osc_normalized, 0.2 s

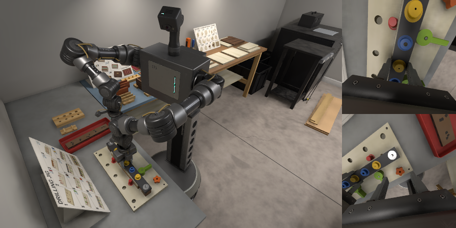R 389 -129 146, 0 0 -100, -49 -87 0, 58. L 478 33 63, 0 -1 -100, -98 21 0, 40. Base. Camera 867 587 948, -63 -45 -63, -61 79 4

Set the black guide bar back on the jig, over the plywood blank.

[0.000, 0.000, 0.000, 0.000, 0.000, 0.000, -0.06, -0.002, -0.001, -0.008, -0.007, -0.003, 0.003, -0.02, 0.000, 0.000, 0.000]
